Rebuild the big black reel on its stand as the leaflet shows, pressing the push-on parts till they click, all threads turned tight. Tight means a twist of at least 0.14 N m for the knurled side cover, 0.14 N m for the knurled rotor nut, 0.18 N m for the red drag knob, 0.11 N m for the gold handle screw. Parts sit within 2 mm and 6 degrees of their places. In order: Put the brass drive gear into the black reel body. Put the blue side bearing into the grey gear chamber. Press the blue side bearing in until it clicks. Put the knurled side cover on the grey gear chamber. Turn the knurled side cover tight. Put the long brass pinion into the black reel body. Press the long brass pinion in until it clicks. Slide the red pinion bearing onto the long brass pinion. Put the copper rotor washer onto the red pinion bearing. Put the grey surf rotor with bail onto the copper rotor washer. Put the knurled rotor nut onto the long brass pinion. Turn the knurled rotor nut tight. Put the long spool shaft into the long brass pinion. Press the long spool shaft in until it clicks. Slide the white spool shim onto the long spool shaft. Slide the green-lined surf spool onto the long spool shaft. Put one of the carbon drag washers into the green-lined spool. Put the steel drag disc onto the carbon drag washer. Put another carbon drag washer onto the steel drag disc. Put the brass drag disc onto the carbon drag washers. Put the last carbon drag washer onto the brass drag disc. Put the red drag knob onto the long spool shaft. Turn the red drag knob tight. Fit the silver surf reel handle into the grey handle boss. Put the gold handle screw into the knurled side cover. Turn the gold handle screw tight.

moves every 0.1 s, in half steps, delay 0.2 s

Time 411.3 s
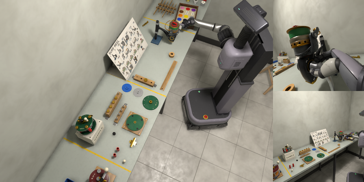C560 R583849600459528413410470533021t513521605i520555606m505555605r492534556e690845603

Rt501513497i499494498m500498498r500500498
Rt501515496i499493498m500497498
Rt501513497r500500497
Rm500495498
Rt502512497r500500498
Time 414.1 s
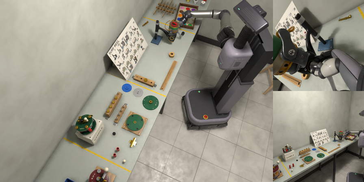C560 R582850601479517404423558527019t513523604i520554606m506555605r492536547e682817617

R499500497477502452500
R499500497479500453500
R499500497478500455500
R499502497478500455500
R499500497478500455500
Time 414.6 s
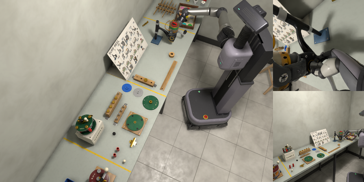C560 R582850600483508402447583516019t513523604i520555606m506555605r492536547e675813618

R501500498479500453500
R501500498479500453500
R501500498477500452500
R501500498477500452500
R501500498477500452500
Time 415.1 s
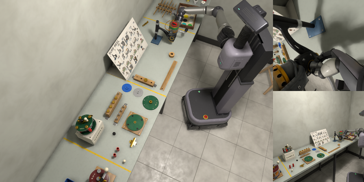C560 R582850600484498401476597502019t513523604i520555606m506555605r492536547e666810619

R501500498479500453500
R501500498478500455500
R502500496478500455500
R502500496481500461500t503512497
hold
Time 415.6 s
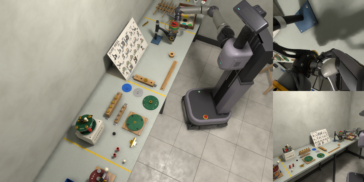C560 R582850601481488402509599486019t513523604i520555606m506555605r492536547e657809618

hold
hold
hold
R499498497t503516496i499490497m499492497
R498498495t504527489i498484494m499487494r500500501
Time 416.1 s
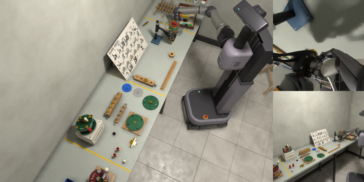C560 R582850600480485403522595480019t513523604i520555606m506555605r492536547e652808617

Rt505535483i497480492m499483491
Rm499482491
Rt505534483i496479491m499481490r500500499
hold
Rm503484492
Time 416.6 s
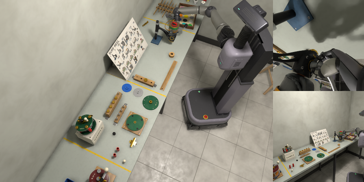C560 R582850600480485403522595480016t514525604i521554606m503554605r492536548e652808617

Rt503533483i497478491m505488494
hold
Rt501534483i494480492m501484492
Ri490486494m500483491
hold
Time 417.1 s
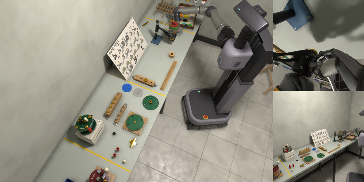C560 R582850600480485403522595480014t514525604i527549604m504554605r492536547e652808617

R501498498498500499500t505534483i493483493
hold
hold
Rt503534483i497480491
R501498494t503539478i497477489m502480489
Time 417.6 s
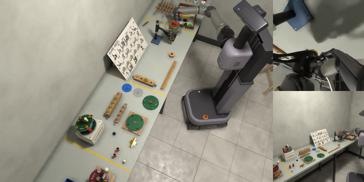C560 R582850600480485403523595480015t514525604i520553606m502553605r492536547e651808617

R498496486501500503500t504540476i496476488m502479488
R493496478i495477489
R489496472500500504500
R488494467501500503500t503541475
R487494464
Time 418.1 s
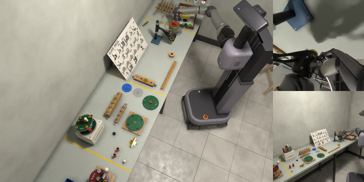C560 R582850600480485403522596481015t514524604i521552605m504553605r492536547e652808617

R486494461t505542474i495479490m500480490
hold
hold
hold
R492492476
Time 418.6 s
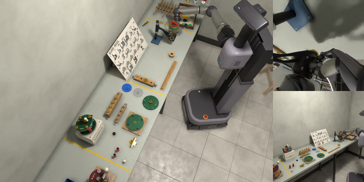C560 R582851599479486403522596481016t514522604i521550604m506553604r492536547e653808618

R496492487
R500494496
R502494501t503535484i496485494m498484493
R502496501t501513497i498494498m499494498
R503496499t500498500i500501500m500500499
Rt500497500i500502500m501502499
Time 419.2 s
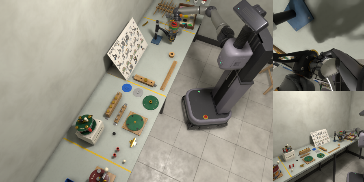C560 R582850600480486403522596481016t514523604i522550604m506554605r492536547e652808617

Rt500496500i500503500m501503500
Rt500496500i500503500m501504500
Rt500495500i499508500m500507500r500499504
Rt499497500i498508500m499504500r500498505
Rt499499500r500498507
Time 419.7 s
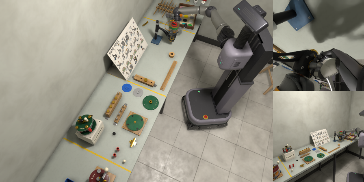C560 R582850600480485403521596481024t513519604i522554605m506557605r492536547e652808617

Ri499502500
Rt500501500r500500503
Rr500500502
Rt500501500
hold
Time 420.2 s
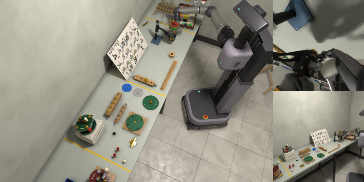C560 R582850600480485403521596481032t513517604i520562605m505561605r492534555e652808617

hold
R508498515
R517498533501500503500
R528494555503500508500
R534488566507500517500
R530480560513500527500
R522474545518500536500
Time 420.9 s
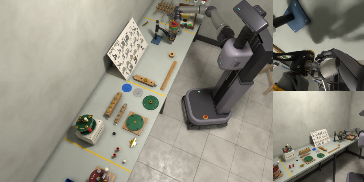C560 R585850606480485403519596481031t513517604i520562605m505561605r492534555e652809617

R514470530521500542500
R511462522522500545500t500496500i500504500m500505500
R511446519522500545500
R509426518519500541500t500496500
R505398512514500530500
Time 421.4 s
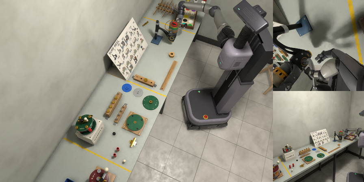C560 R589845614483493402494600494035t513516604i520563605m505563605r492534555e660809619

R504376506
R499362497505498507500
R495356488504496504500
R482360469508492506500
R470372449514486512500
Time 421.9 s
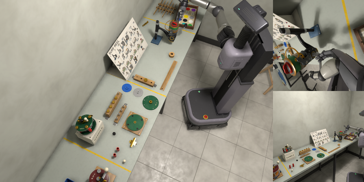C560 R590823617484498401477597502040t513513604i520565605m505566605r492534555e667810619

R457396426523480516500
R445424409528476521500
R440452398531472523500
R437472394532470525500
R436486391534470526500
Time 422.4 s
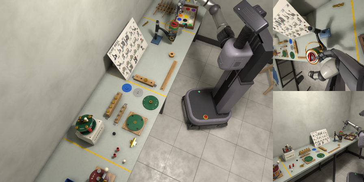C560 R583802605495510401467594511040t513513604i520565605m505566605r492534555e659805619

R436492391534470526500
R436494391535472524500
R436494391535472524500
R438494392535472524500
R438494392534472526500
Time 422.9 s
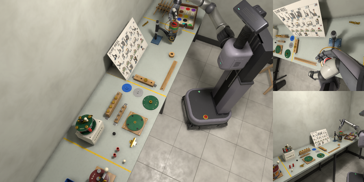C560 R571800584512534407448582523040t513513604i520565605m505566605r492534555e648799616

R439494390532472525500e430468462
R439496390532470525500e426468456
R440500389533470523500e427470449
R439506390535472524500e427472445
R440516389534472526500e431470441
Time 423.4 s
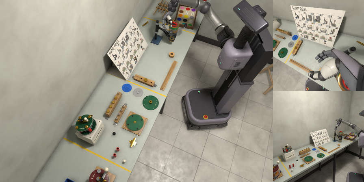C560 R558800562522557421430565528040t513513604i520565605m505566605r492534555e634792609

R442526390534472526500e435474438
R442542390534472526500e438484437
R443556392534472526500
R443574395533472523500
R446586399531472523500
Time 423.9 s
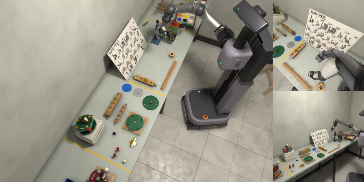C560 R546805541524578442415545526040t513513604i520565605m505566605r492534555e620786597

R451596403529474522500
R451600406529476522500e451524433
R455604408528476521500
R455604408528476521500
R455604408527476523500
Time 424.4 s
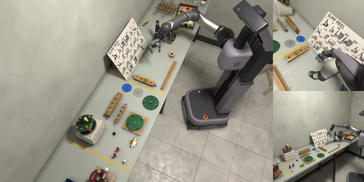C560 R535824522520591464405527516040t513513604i520565605m505566605r492534555e609787583

R455604408527476523500
R454604409527476523500
R454604409528476521500e468550390
R457602413528478521500e477558387
R460596419524480519500
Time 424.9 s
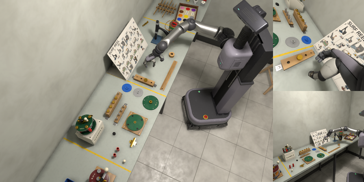C560 R526845505510598485401511503040t513513604i520565605m505566605r492534555e600794565

R471580438520486514500
R481560461512490511500
R492534480
R498518495
hold
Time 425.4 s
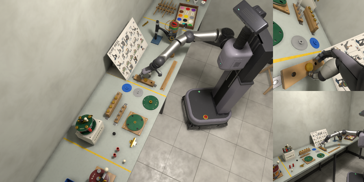C560 R519863492501600500400501492040t513513604i520565605m505566605r492534555e597804545

hold
R503498499
hold
hold
hold
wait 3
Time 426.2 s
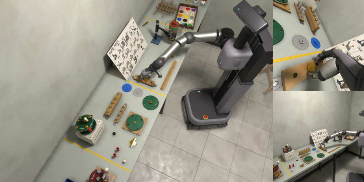C560 R518864492500600500400500492040t513513604i520565605m505566605r492534555e597806543

R502496501
hold
hold
R503498499
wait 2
R503508499
R504518500
R504526500
R504528500
hold
R503510499
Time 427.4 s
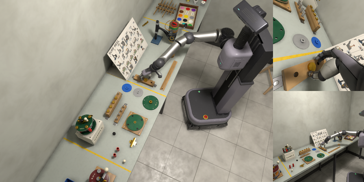C560 R519866492500600500400500492040t513513604i520565605m505566605r492534555e597806543

hold
hold
Rt500505500i499496500m500496500
Rt500506500i499495500
Rm500496500
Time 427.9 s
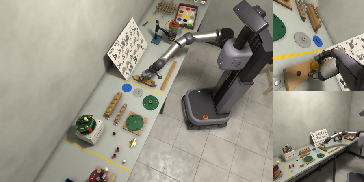C560 R519869492500600500400500492040t513513604i520565605m505566605r492534555e597808543

Rt500504500i500496500m500496500
Rt500504500i500496500m500496500
Rt500504500m500496500
Rt500504500i500497500m500496500
Rt500504500i500497500m500496500
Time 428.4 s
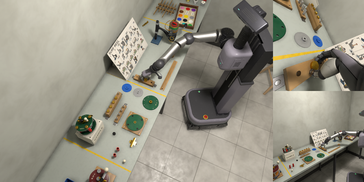C560 R519869492500600500400500492026t513520604i520558605m505559605r492534555e597808543

Rt500499500i500501500m500496500
Rt500504499i500499500m500499500
Rt501511497i500497499m500497498r500500498
Rt501517496i499493499m500495498
Rt501512497i499495499m500495498r500500497
Ri499494499m500494498
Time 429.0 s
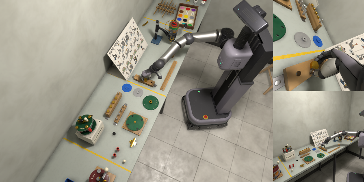C560 R519869492500600500400500492023t513522604i520557605m505557605r492534555e597808543

Rr500500498
Rt500511497r500500498
Rt500512497r500500498
Rr500500498
Rt501513497r500500498
R501490498t501513496i499493498m499493498r500501498
R501476498
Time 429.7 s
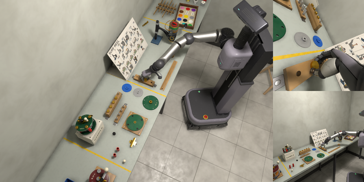C560 R519869492500600500400500492021t513523604i520557605m505557605r492534550e597808543

R501458498t501514496r500501499
R503442499r500501499
R510438512504496496500
R522444531513492484500t501515496r500501499e501470525
R535458554520486474500i499493498e499474533
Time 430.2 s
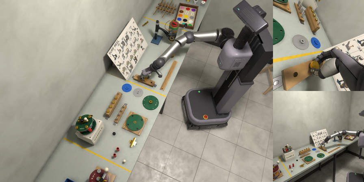C560 R519863492500600500400500491021t513523604i520557605m505556605r492535548e597805544

R544472567526482466500m500493497e503482538
R548482574530480464500t501516495i499492498
R549488576530480464500
R551490575531480462500
R551492575531480462500
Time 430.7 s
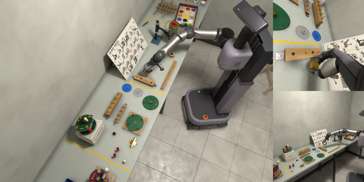C560 R526856504517597516404520483021t513523604i519557605m505556605r492536547e597800550

R551492575531480462500
R551492575531480462500
R553494576532480463500
R553492576532480463500e502498519
R553494576532480464500
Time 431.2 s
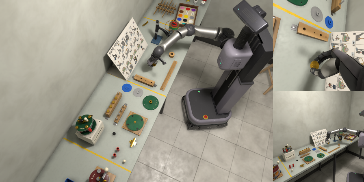C560 R538854522539582542417551477021t513523604i519557605m505556605r492536547e598796555

R553494576530480464500
R552496578531480462500
R553494576531480462500
R553496576531480462500
R553494576531480462500
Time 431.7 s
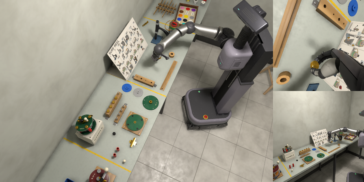C560 R547853537549562562434572480021t513523604i519557605m505556605r492536547e599796559

R553494576531480462500t500515496
R555494577532480463500e507478517
R555496577532480464500e509468513
R555496577532480464500e512460508
R555496577530480464500e512460506
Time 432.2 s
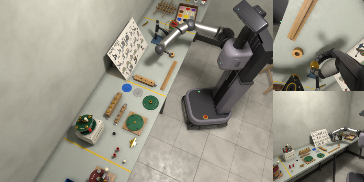C560 R558851553551533579458590490021t512523604i519557605m505556605r492536547e600794564

R554496575529482465500e510460498
R549496567524484470500e509466500
R540498558518490478500
R528498541511494488500
R517498524505498494500
